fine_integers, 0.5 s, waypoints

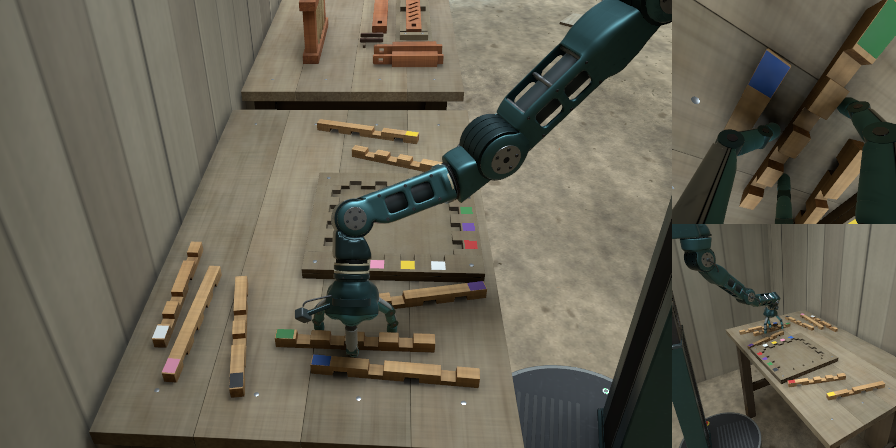R 482 333 6, 0 -5 -100, 19 -98 5, 94, tips 0 -14 153, 66 38 153, -66 38 153. Base. Camera 256 1132 890, 24 -77 -60, -96 -27 -4
48231,33302,570,30750,3005,-31,9449,0,-1402,15277,6608,3815,15288,-6609,3815,15288,0,0,0

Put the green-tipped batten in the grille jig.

48256,33270,609,30753,3002,132,7635,0,-202,14677,5708,3315,15488,-5709,3315,15488,-1,0,0
